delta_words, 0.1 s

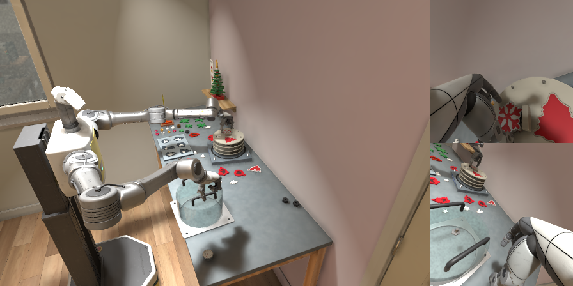R -48 814 904, 0 100 0, 71 0 71, 38, tips 13 14 134, 16 88 135, 7 47 80, -11 43 71. L 53 883 1614, 0 100 0, -76 0 -65, 43, tips 12 -10 134, 16 -91 136, 7 -47 80, -11 -44 71. Base. Camera 1845, -2 52 85, 100 3 0

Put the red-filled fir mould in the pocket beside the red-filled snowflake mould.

R right 0t500500500i500500500m500500500r500500500 L left 27 up 16 near 10 tipaway 0 close 1t500500500i500500500m500499500r500500500 B500500500
